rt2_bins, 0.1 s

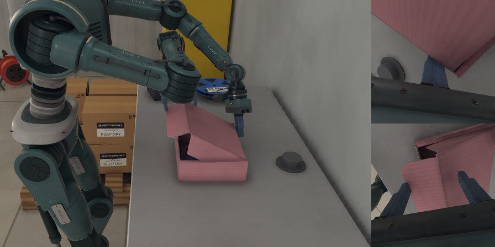R 378 25 173, 20 -2 -98, 98 -1 20, 84. L 590 39 57, 10 -40 -91, -22 88 -41, 0. Base. Camera 273 -1144 743, 9 87 -48, 100 -8 5

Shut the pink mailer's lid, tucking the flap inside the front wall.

0 128 128 128 128 116 129 60 128 128 128 128 128 128 255 128 128 128
